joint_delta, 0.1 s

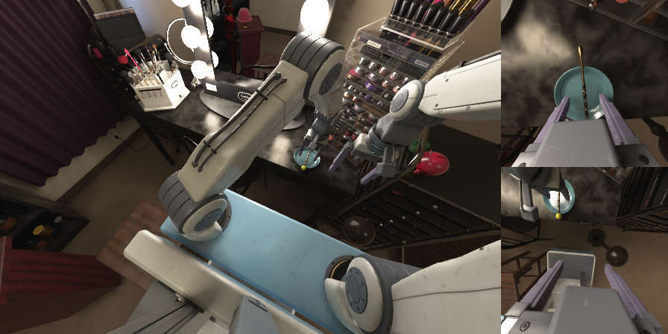R joints -12 4 132 0 44 12, 558 -126 231, 0 0 -100, 0 -100 0, 80. L joints -24 55 89 0 37 24, 729 -15 38, 0 0 -100, 0 -100 0, 58. Torso joints 674. Camera 221 30 659, 47 23 -86, 44 -90 0

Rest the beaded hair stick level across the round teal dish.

L502458522500520498522
